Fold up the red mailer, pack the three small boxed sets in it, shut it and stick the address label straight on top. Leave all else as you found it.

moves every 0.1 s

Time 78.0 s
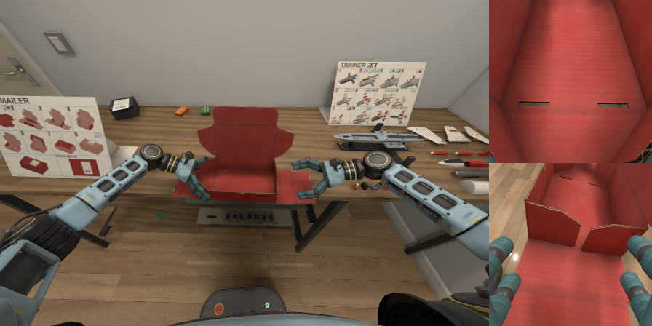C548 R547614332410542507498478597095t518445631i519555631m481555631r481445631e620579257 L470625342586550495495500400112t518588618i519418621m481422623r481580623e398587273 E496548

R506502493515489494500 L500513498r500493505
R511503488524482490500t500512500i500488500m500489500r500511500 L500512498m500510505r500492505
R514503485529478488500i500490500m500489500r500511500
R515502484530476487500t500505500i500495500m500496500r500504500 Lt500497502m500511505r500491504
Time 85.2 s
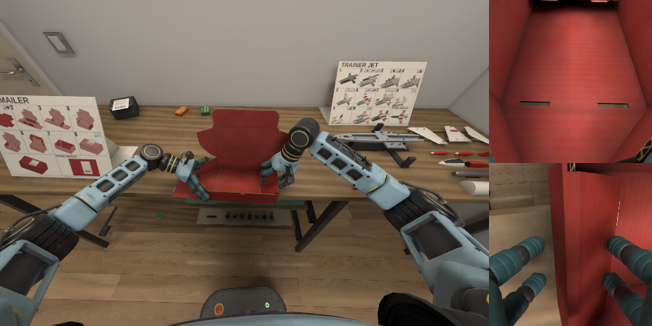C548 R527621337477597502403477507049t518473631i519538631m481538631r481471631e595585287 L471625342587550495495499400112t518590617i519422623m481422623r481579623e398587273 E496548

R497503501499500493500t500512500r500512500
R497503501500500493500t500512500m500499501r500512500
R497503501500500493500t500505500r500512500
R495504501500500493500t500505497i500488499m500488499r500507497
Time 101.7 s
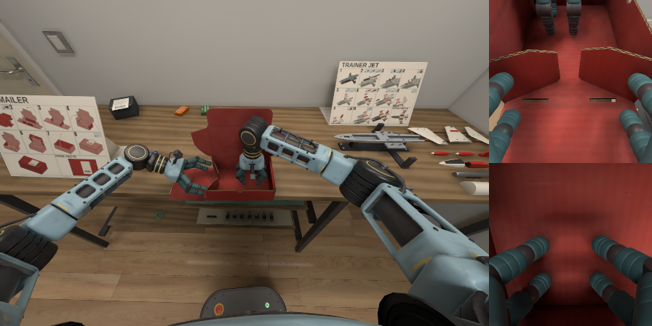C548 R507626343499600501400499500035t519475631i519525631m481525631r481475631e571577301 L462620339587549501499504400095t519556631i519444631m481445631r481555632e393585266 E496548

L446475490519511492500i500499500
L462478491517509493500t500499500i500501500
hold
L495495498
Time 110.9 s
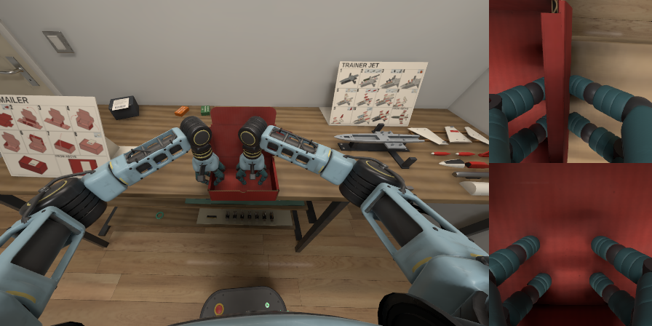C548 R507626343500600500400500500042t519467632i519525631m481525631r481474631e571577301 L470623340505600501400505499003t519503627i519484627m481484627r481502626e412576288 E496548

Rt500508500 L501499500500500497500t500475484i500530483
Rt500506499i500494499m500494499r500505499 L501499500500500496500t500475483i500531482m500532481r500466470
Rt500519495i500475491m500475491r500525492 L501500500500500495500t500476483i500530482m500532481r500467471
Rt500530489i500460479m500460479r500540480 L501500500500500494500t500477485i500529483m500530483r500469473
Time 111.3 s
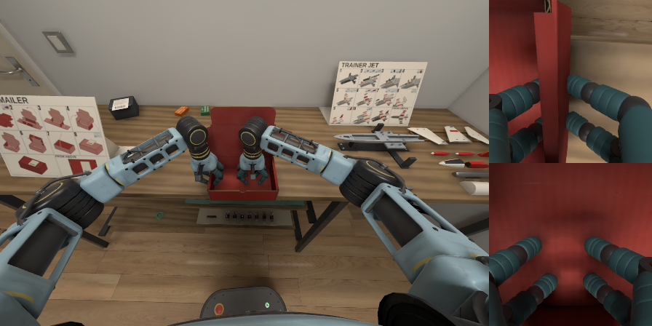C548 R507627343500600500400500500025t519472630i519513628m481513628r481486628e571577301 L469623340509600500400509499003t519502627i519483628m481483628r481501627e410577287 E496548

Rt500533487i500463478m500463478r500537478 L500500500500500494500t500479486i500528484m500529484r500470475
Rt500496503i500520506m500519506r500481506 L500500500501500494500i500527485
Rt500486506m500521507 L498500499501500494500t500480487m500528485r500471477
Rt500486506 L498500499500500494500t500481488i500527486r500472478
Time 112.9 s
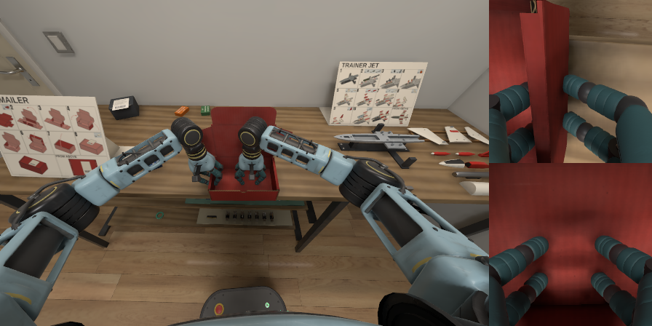C548 R506626343499600501400499500038t519474631i519528632m481527631r481471632e571577301 L469624340514599501401514499004t519500627i519480629m481480629r481499627e408578285 E496548

Ri500497499r500497501 L501503500500500516500i500518492r500487492
Rr500498501 L501505500500500516500t500493496m500519492e517492512
Ri500499500 L501506500500500515500i500517493m500518492r500487492e517493511
Rr500499501 L501508500500500515500i500516494m500517493r500487492e518494511
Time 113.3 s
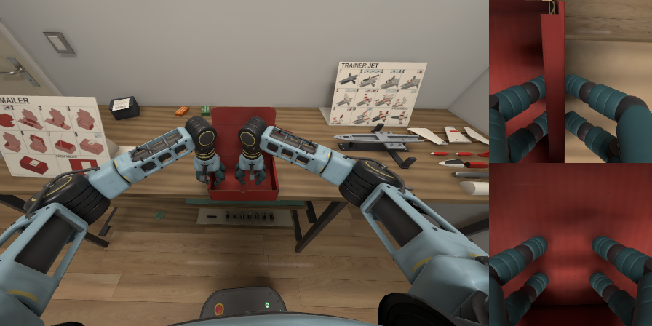C548 R506627343499600501400499500036t519473631i519526631m481526631r481471632e571577302 L469624340497600501400497499004t519501628i519481628m481481628r481500627e414575290 E496548

Rr500500501 L500509500499500515500t500491496i500517494m500518493r500485491
L500510500499499514500t500489494i500520492m500521491r500482488
Rt500489501r500501500 L500511500499499512500t500485490i500522491m500523491r500477483
L499511500500500509500m500522491
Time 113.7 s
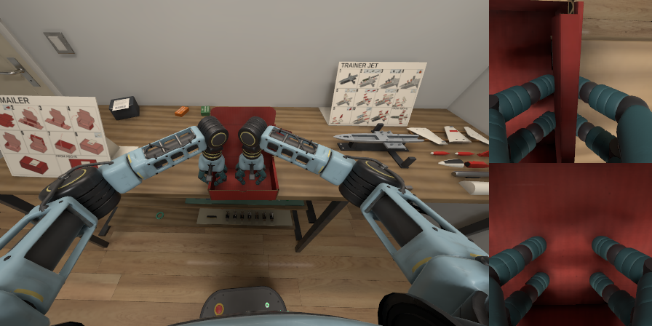C548 R506626344499600501400499500037t519472631i519526631m481526631r481472632e571577302 L470623340482598501402482499003t519501628i519482627m481481627r481501628e419573293 E496548

Rr500501500 L499511500500500507500r500478483
Rt500491502r500501500 L499511500499500505500t500484489i500523490m500524490r500476481
L499511500499500504500t500483489i500525489m500525489r500474480
Rt500492502r500502500 L498511500t500481488i500526488m500527488r500473478
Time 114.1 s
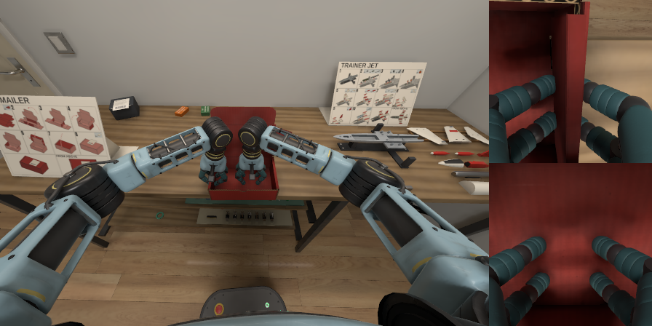C548 R506626344499600501400499500037t519472631i519526631m481526631r481473632e571577302 L470623340478598501402478499003t519502628i519483627m481482627r481501627e421573294 E496548

Lt500480486i500528486m500529486r500471476
Rr500502500 Lr500470475
Rt500492502
Rt500493501r500503499
R502508500 Lt500480487i500527487m500528487r500471477
R502502500 L498509500t500482488i500524489m500525489r500474479
R502494500t500494502r500501500 L498507500t500483490i500522491m500523491r500475482
R501487500r500499500 L498506500t500484491i500521492m500521492r500477483
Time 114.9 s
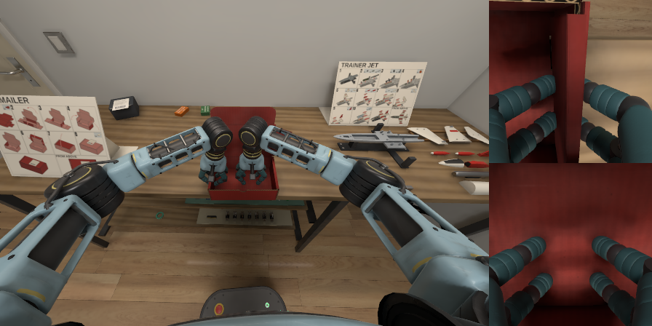C548 R506626343499600501400499500038t518472631i519526631m481526631r481475631e571577302 L470623340478597501403478499003t519502628i519483627m481482627r481501627e421573294 E496548

R501479500t500498501 L498504500t500485491i500520493m500520492r500478484
R503464496t500505499 L498504499i500519493m500519493
R507451494t500507498 L498504500t500486491r500479485
R514443492e517471504 L498504502
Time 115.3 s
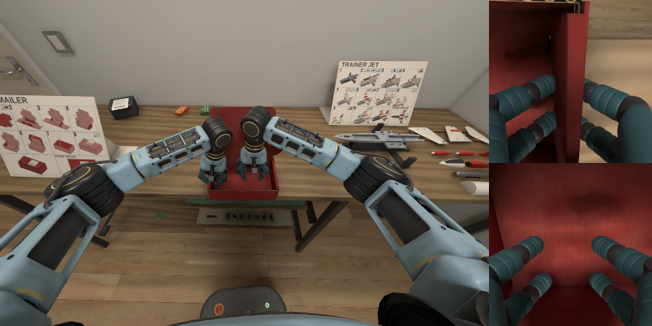C548 R507618342498600501400498500040t518470632i519526631m481526631r481475631e573573302 L470623339477597501403477499004t519502628i519482627m481482627r481502628e421572293 E496548

R523444492e524462503 L498504505t500486492i500518494m500518494
R539454494e536462497 L498504513r500479486
R553466497e544472489 L498504520r500480486
R564474499 L499504525
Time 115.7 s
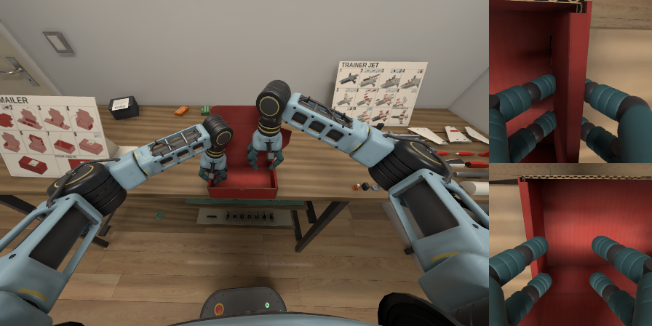C548 R519599340498600502400498500036t518474631i519526631m481526631r481474631e584562301 L469623343477597500403477499004t519502628i519482627m481482627r481502628e423572294 E496548

R568477501e549483477 L499504526
R569477501e547481474 L499504527
R565479500e541482474 L498504525
R545485500 L498504518
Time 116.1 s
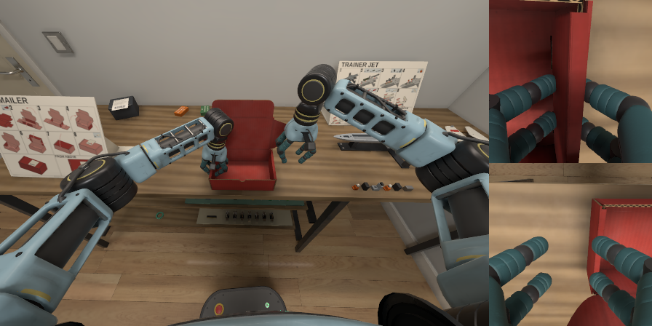C548 R541592340497600502400497500036t518474631i519526631m481526631r481474631e600556293 L469623352477597500403477499004t519502628i519483627m481482627r481502628e429569296 E496548

R524492500
R507497500
hold
hold
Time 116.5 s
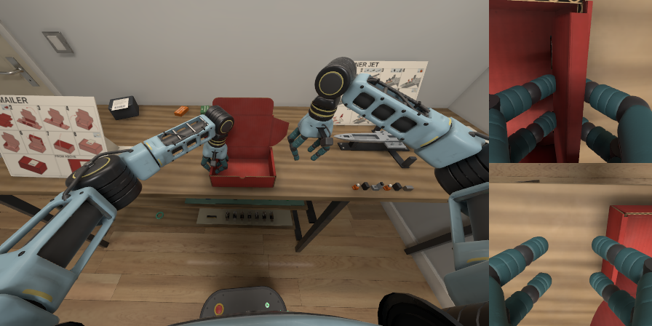C548 R547589340498600501400498500036t518474631i519526631m481526631r481474631e603555291 L469623354477597501403477500004t519502628i519482627m481482627r481502628e431569296 E496548

hold
hold
hold
R498500501
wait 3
L499500500500500500500
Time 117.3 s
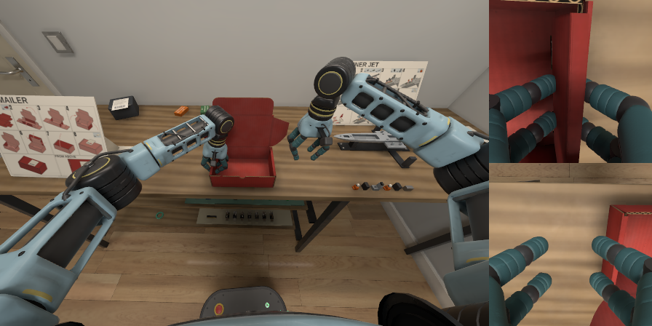C548 R547589340498600501400498500036t518474631i519526631m481526631r481474631e603555291 L469623354477597501403477500004t519502628i519483627m481482627r481502628e431569296 E496548

hold
hold
hold
hold
L499499499500500500500
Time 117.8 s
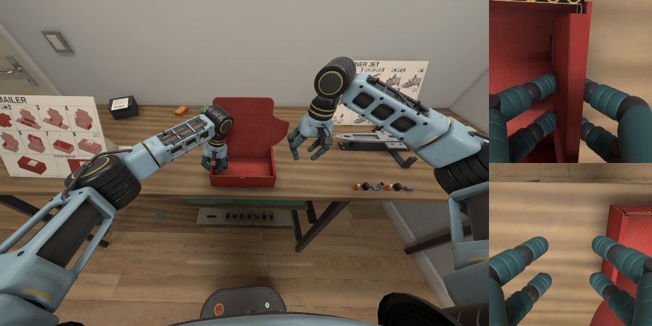C548 R547589340498600501400498500036t518474631i519526631m481526631r481474631e603555290 L469623354477597501403477500004t519502628i519482628m481482628r481502628e431569296 E496548

Lr500481487
hold
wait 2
Lt500492496i500510497m500510497r500489494
Lt500499500i500501500m500501500r500499500
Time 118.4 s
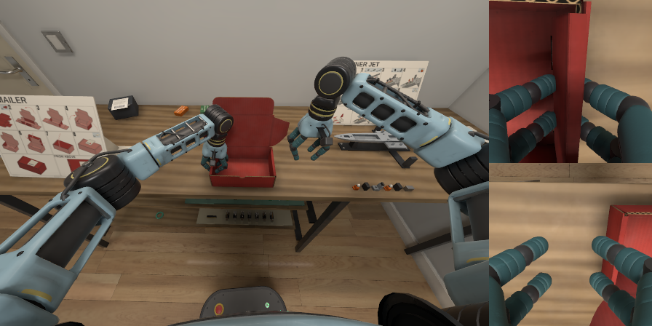C548 R547589340498600501400498500036t518474631i519526631m481526631r481474631e603555290 L469622354478597501403478500005t519503629i519482628m481481628r481502628e431569296 E496548

Lt500502500i500498500m500498500r500502500
Lt500504499i500496500m500496500r500504499
Lt500513500i500491501m500491501r500513500
Lt500518501i500488502m500488502r500517501
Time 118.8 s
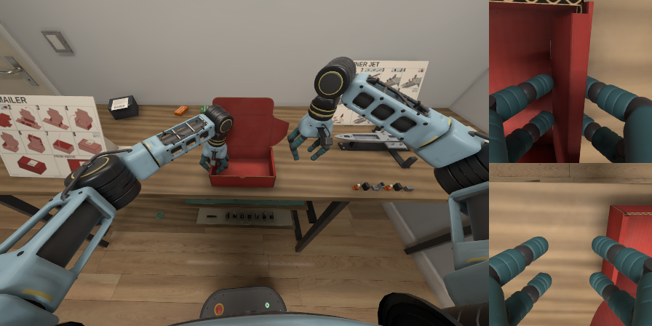C548 R547589340498600501400498500036t518474631i519526631m481526631r481474631e603555290 L469622354477597501403477500014t519508629i519478628m481477628r481507628e431568296 E496548

Lt500514502i500491502m500491502r500514502
Li500498502m500498502r500509502
Li500504501m500504501
Li500507501m500507501
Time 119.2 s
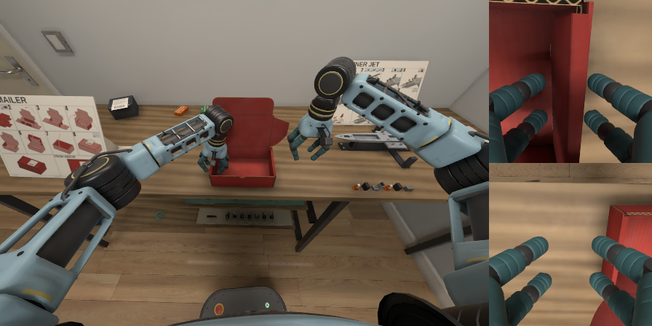C548 R547589340498600501400498500036t518474631i519526631m481526631r481474631e603555290 L469622354477597501403477500033t519522630i519473631m481472631r481521630e431568296 E496548

Li500506501m500507501
hold
Li500502500m500503500
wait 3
L499500498
L498500497500499501500
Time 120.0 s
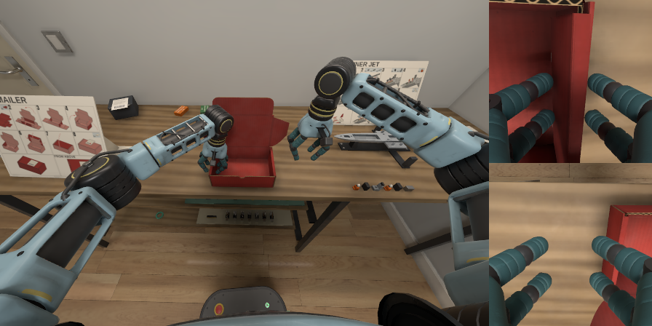C548 R547589340498600501400498500036t518474631i519526631m481526631r481474631e603555290 L469622354477597501403477500028t519522631i519478631m481478631r481521631e431568296 E496548

hold
L498499498
L499499498500500501500
hold
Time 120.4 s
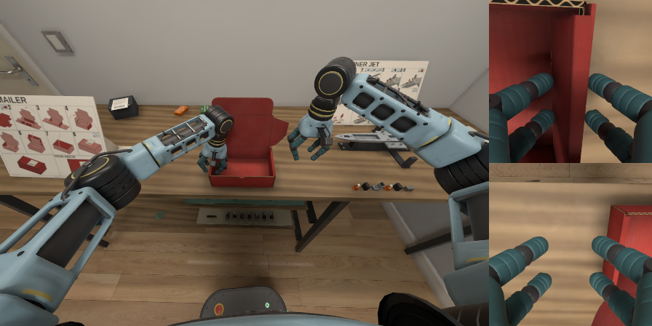C548 R547589340498600501400498500036t518474631i519526631m481526631r481474631e603555290 L469622353476597500403476499028t519522631i519478631m481478631r481521631e431569296 E496548

hold
hold
L497488500500500494500t500513500i500488500m500488500r500513500
L496476500500500487500t500521500i500479500m500479500r500522500
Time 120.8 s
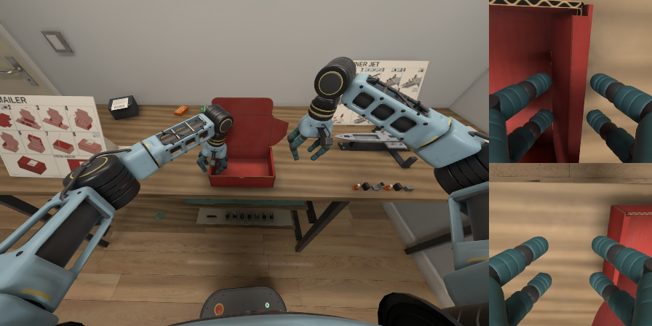C548 R547589340498600501400498500036t518474631i519526631m481526631r481474631e603555290 L469621353479598500402479499038t519528631i519473631m481473631r481526631e430568296 E496548

L495464500501500482500
L496458499501500482500t500511500r500513500
L497454499500500486500
L498453499499500491500
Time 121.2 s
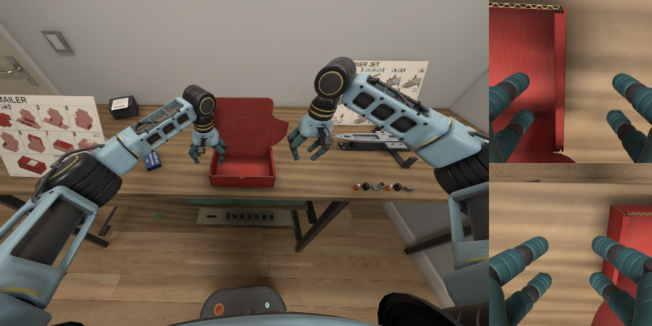C548 R547589340498600501400498500036t518474631i519526631m481526631r481474631e603555290 L468607354497600501400497499069t519543631i519458631m481458631r481543631e422566294 E496548

L499465499
L500481499500500498500
hold
hold
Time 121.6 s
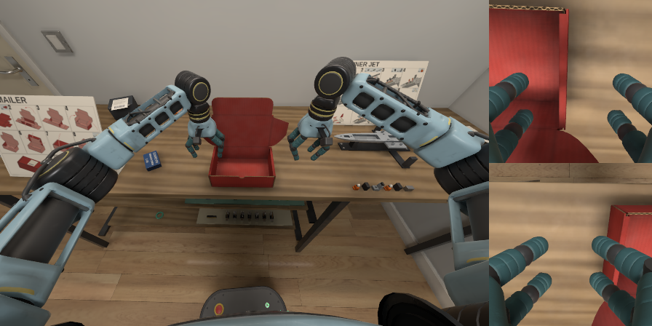C548 R547589340498600501400498500036t518474631i519526631m481526631r481474631e603555290 L468600354500600501400500499070t519543631i519457631m481457631r481543631e421563295 E496548

L499499499
hold
L494496496499491500500t500502500i500498500m500498500r500502500
L486492492499477500500e488494497
L477488489498463500500e480491494
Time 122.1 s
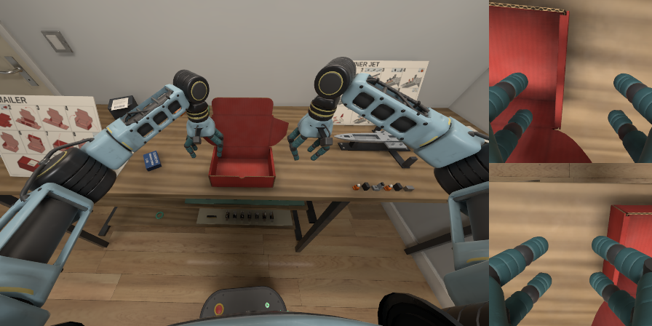C548 R547589340498600501400498500036t518474631i519526631m481526631r481474631e603555290 L467599353500600500401500490072t519544631i519456631m481456631r481544631e420562294 E496548

L471486488498455499500e474486492
L468486488497452499500e473486490
L468486489497452498500e474489489
L468488490497452498500e474489487
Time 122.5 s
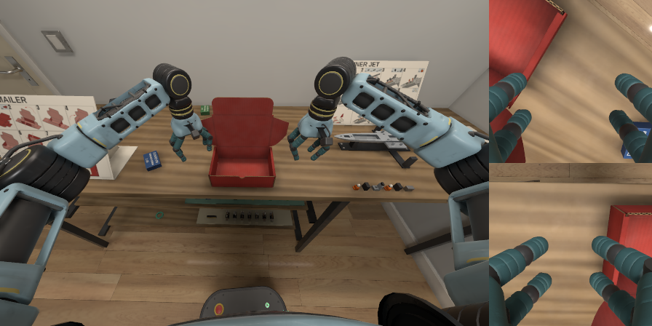C548 R547589340498600501400498500036t518474631i519526631m481526631r481474631e603555290 L457595349502600498420500441073t519545631i519456631m481456631r481545631e411558291 E496548

L467488491497452498500e475491486
L466490493498452498500e476494485
L465491495498452497500e478499485
L465493498499453497500e480499486
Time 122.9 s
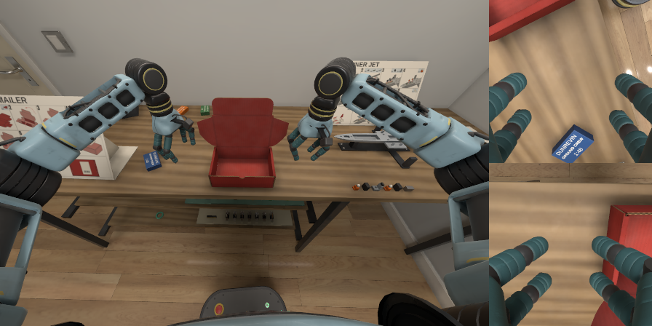C548 R547590340498600501400498500036t518474631i519526631m481526631r481474631e603555290 L448592347505600498457500410073t519545631i519456631m481455631r481545631e402556286 E496548

L465495501499453497500
L465497503500452498500
L466498504500452498500
L466500505501452498500
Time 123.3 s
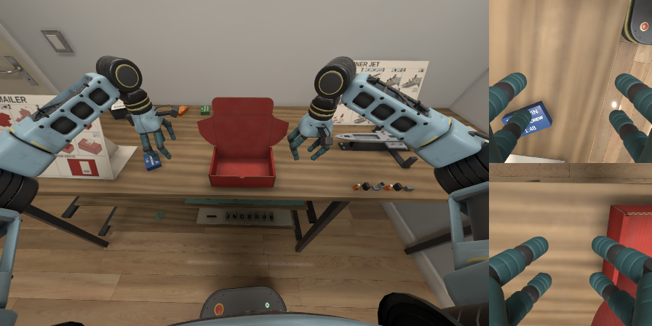C548 R547589340498600501400498500036t518474631i519526631m481526631r481474631e603555290 L434590348509600502519500402073t519545631i519456631m481455631r481545631e396556281 E496548

L467502507501453498500
L467504510502452498500
L468505512502452498500
L469506513502452498500e495500495
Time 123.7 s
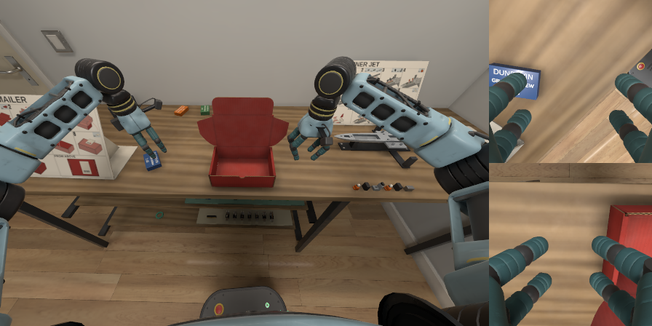C548 R547589340498600501400498500036t518474631i519526631m481526631r481474631e603555290 L423591352509599508568500427073t519545631i519456631m481455631r481545631e392557278 E496548

L471507514503453499500e497500497
L472508515503453499500e499500499
L473509517503452500500e502500501
L474510518503452500500e505501504
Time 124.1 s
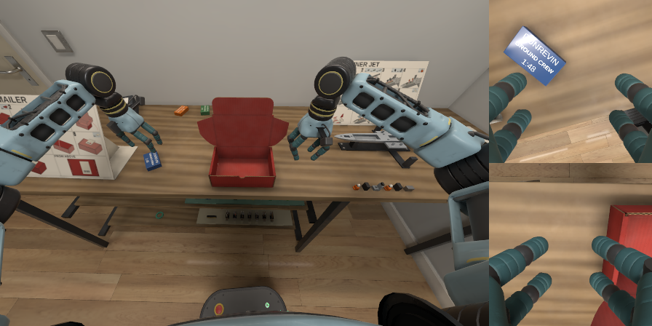C548 R547589340498600501400498500036t518474631i519526631m481526631r481474631e603555290 L413594357505599515596499474073t519545631i519456631m481455631r481545631e392557277 E496548

L475511519503452501500
L476511519504452501500
L477512520504452502500
L481510516503461502500
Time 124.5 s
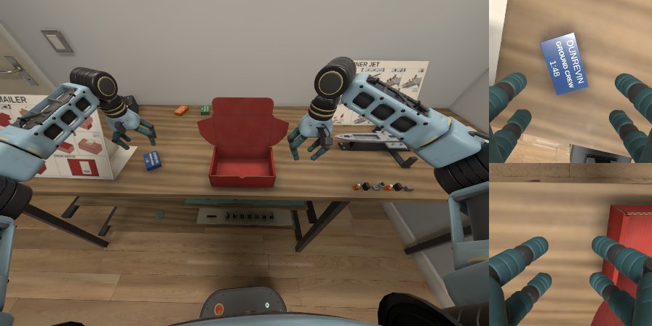C548 R547589340498600501400498500036t518474631i519526631m481526631r481474631e603555290 L405598364495598518596500529073t519545631i519456631m481455631r481545631e395558280 E496548

L489506510502476501500
L496502503501490501500
hold
hold
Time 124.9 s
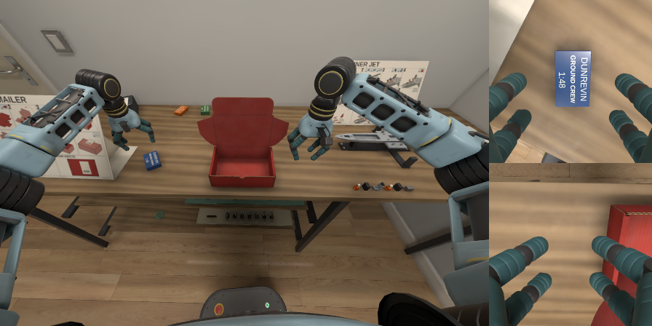C548 R547589340498600501400498500036t518474631i519526631m481526631r481474631e603555290 L402600367490598517587500549073t519545631i519456631m481455631r481545631e397558282 E496548

hold
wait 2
L501499499
L502499499
hold
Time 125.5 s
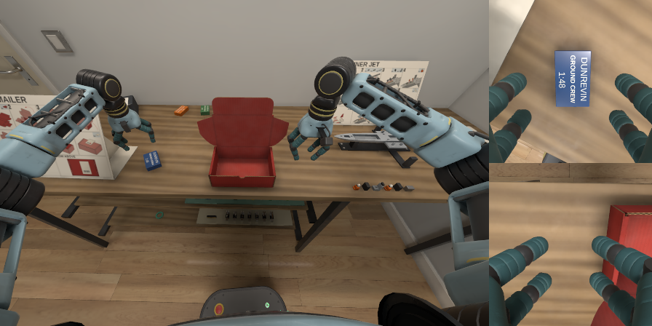C548 R547589340498600501400498500036t518474631i519526631m481526631r481474631e603555290 L402600367490598517587500549073t519545631i519456631m481455631r481545631e397558282 E496548

hold
hold
L503522495500499500500t500499500
L506544491
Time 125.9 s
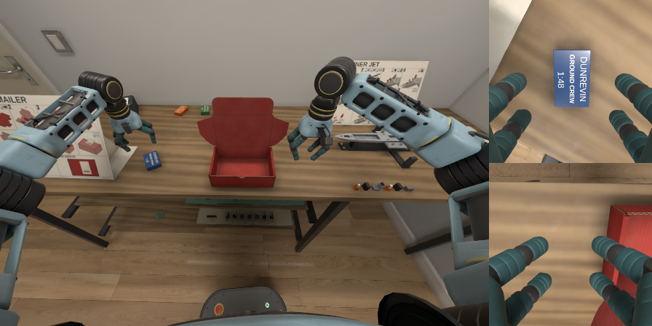C548 R547589340498600501400498500036t518474631i519526631m481526631r481474631e603555290 L402603367490598517587500549073t519544631i519456631m481455631r481545631e397559282 E496548

L505562492500499500500
L501563497
L499550501e506516501
L499533502
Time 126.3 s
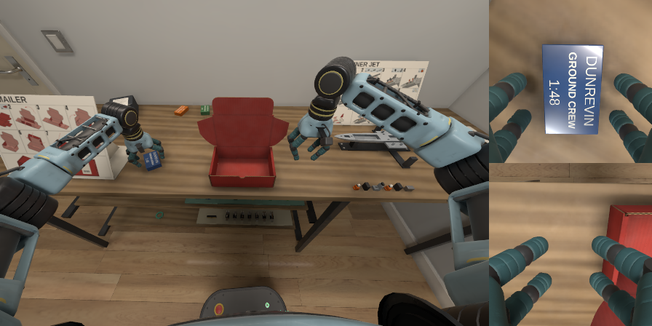C548 R547589340498600501400498500036t518474631i519526631m481526631r481474631e603555290 L403622366490598517587500550072t519544631i519456631m481455631r481545631e397567280 E496548

L499516501
hold
hold
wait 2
Lt500488500i500512500m500512500r500488500
